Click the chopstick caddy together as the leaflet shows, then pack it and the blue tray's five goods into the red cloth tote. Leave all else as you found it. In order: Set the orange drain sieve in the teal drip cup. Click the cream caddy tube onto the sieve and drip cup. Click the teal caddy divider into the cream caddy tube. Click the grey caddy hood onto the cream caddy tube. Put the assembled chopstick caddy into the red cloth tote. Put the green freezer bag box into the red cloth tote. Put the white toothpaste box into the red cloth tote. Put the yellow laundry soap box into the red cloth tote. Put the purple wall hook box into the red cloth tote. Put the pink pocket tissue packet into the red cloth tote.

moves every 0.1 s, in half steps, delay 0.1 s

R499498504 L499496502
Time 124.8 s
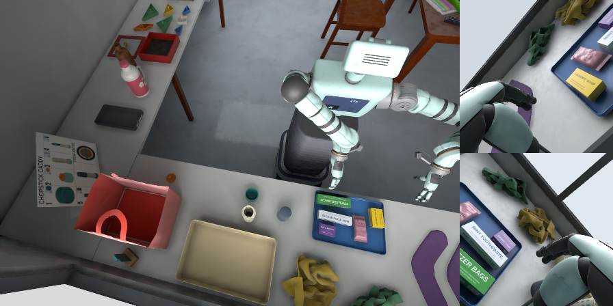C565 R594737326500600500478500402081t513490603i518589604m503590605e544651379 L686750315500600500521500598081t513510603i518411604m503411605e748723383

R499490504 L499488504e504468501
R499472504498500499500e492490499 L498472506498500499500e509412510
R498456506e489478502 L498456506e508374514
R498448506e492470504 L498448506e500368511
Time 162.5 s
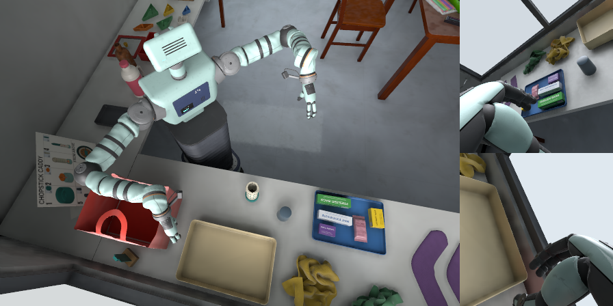C565 R428724271496600500526501403035t513516605i518563605m503563605e355683319 L564697391500600500468500595081t513510603i518411604m503410605e555681481

R409502458499532502500
R408504460499532502500
R407506462499532502500
R406510466499532502500
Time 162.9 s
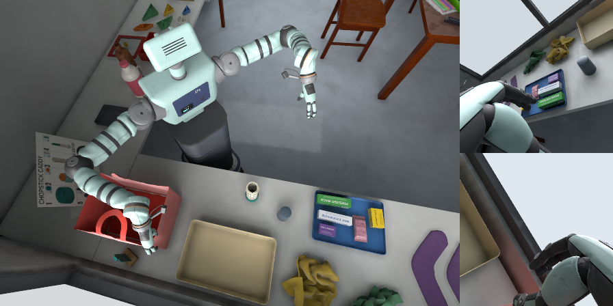C565 R408725261495600500502501400035t513516605i518563605m503563605e347679325 L565697390500600500468500595081t513510603i518411604m503410605e555681481

R405514467499530504500
R407516470499530504500
R406518472499532502500
R405522476499532502500
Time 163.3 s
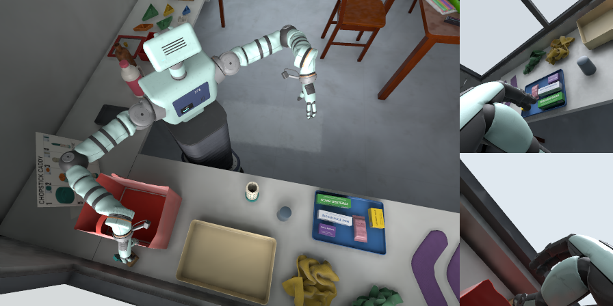C565 R387729254494600502478500403035t513516605i518563605m503563605e342678329 L564697390500600500468500595081t513510603i518411604m503411605e555681481

R407528481499530502500
R407530485501530503500
R407534492501530503500
R410542497499528504500
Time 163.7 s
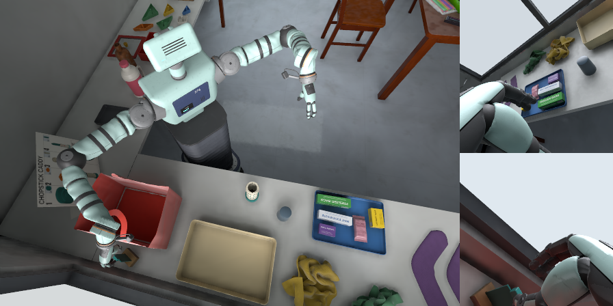C565 R366736249494600504455501411035t513516605i518563605m503563605e339677331 L564697390500600500468500595081t513510603i518411604m503411605e555681481

R415546505499526504500
R422548514501524503500
R442542519501518503500
R461532520499510502500
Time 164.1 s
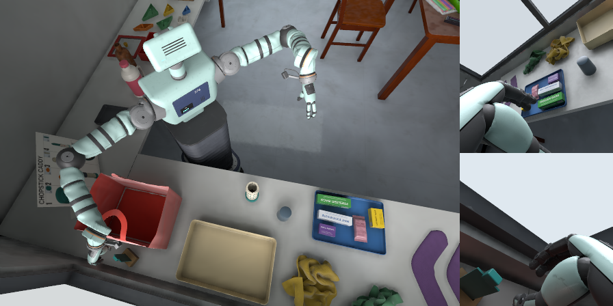C565 R348747251493600506439500421035t513516605i518563605m503563605e337679333 L564697390500600500468500595081t513510603i518411604m503410605e555681481

R481516512500504500500
R495502507500502500500
hold
hold
